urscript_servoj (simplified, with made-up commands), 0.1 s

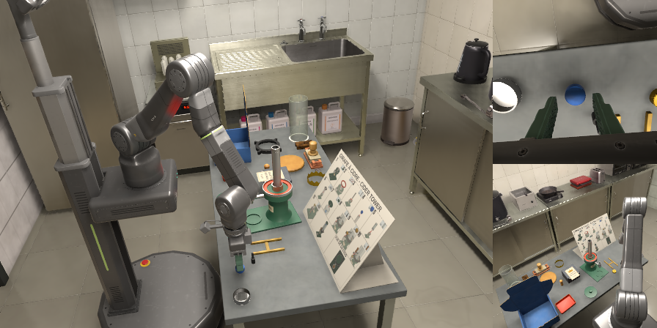R joints 45 58 88 0 34 -45, 363 -400 47, 0 0 -100, 2 100 0, 44. Torso joints 465. Base. Camera 345 -1319 952, 6 85 -52, 99 -13 -8
servoj([0.7913, 1.0145, 1.5385, 0.0011, 0.5916, -0.7772])
rq_move(152)
set_torso([0.465])
set_base([0.000, 0.000, 0.0000])

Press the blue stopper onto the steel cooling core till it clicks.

servoj([0.7910, 1.0421, 1.5372, -0.0002, 0.5602, -0.7757])
set_base([0.000, 0.000, 0.0001])
